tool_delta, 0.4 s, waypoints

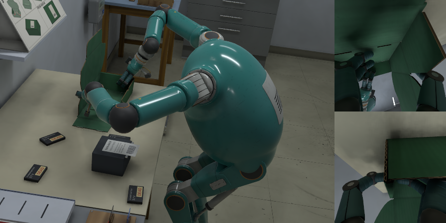R -108 938 2013, -51 86 8, -16 -1 -99, 17, tips 0 -13 125, 12 23 129, -12 20 129. L -212 934 1806, -13 59 79, -95 -29 6, 72, tips 0 45 146, 12 -44 146, -12 -44 147. Base. Camera 972, 5 46 88, 99 -11 0

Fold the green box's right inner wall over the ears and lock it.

R500498502500500500484t500507497i500487496m500487495 L511497507499501502505t500499499i500489501m500500500 B500500500
